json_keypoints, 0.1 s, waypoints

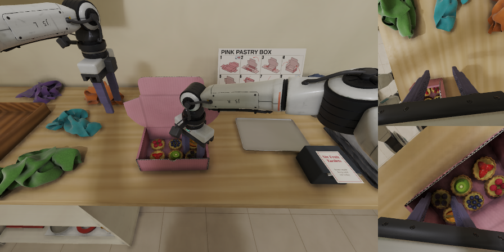R 504 -11 22, 0 0 -100, 69 72 0, 56. L 610 273 184, 1 4 -100, 100 -1 1, 64. Base. Camera 153 0 506, 73 1 -69, 1 -100 0
{"right": {"points": [504.1, -11.1, 141.9, 477.9, -38.4, 21.9, 530.4, 16.0, 21.9]}, "left": {"points": [609.4, 268.7, 304.0, 652.0, 273.1, 184.3, 568.0, 273.5, 183.9]}, "base": [0.0, 0.0, 0.000]}

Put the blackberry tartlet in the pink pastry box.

{"right": {"points": [504.6, -10.9, 141.4, 475.5, -42.3, 21.4, 534.3, 19.8, 21.4]}, "left": {"points": [610.5, 269.7, 303.4, 652.7, 273.3, 183.5, 568.7, 274.4, 183.4]}}
